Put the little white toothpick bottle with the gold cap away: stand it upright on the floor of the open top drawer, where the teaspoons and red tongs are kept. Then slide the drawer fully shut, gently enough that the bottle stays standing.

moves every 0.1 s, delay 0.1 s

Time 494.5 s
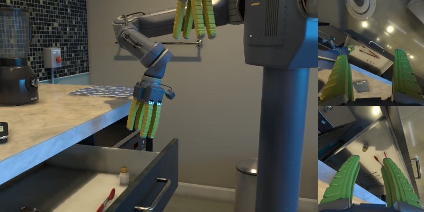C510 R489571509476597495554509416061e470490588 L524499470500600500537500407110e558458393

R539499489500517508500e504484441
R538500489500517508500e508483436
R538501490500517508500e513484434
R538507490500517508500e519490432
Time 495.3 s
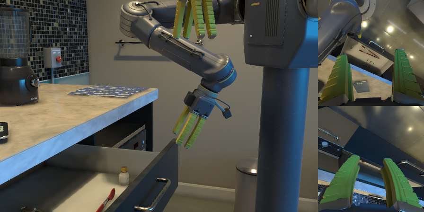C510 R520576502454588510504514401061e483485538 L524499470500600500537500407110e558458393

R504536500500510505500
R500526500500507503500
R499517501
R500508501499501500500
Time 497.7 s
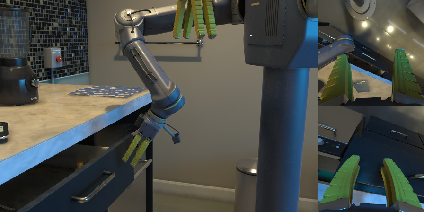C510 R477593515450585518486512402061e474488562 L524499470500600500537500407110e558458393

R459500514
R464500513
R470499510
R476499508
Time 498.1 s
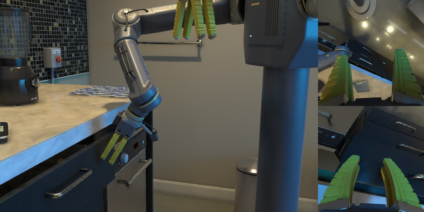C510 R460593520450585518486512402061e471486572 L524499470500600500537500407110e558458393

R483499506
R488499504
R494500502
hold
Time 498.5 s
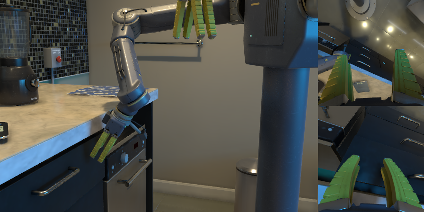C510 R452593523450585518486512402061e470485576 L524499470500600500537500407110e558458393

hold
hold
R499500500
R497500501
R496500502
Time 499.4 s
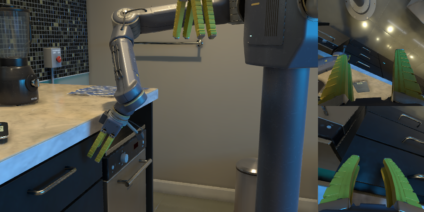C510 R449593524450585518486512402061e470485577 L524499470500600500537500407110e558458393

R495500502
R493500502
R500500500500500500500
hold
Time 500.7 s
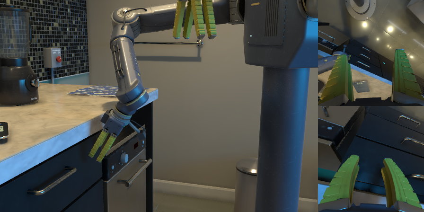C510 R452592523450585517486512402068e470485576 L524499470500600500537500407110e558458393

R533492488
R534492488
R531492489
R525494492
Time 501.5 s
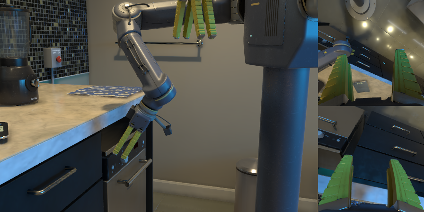C510 R473587517450585517486512402091e472482565 L524499470500600500537500407110e558458393

hold
hold
hold
hold
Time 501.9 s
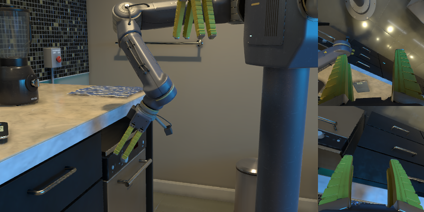C510 R473587517450585517486512402091e472482565 L524499470500600500537500407110e558458393

hold
hold
hold
hold
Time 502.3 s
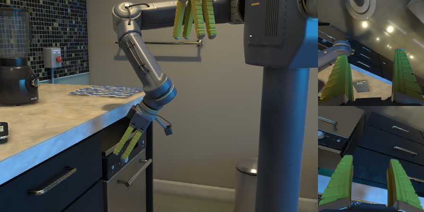C510 R473587517450585518486512402091e472482565 L524499470500600500537500407110e558458393

done
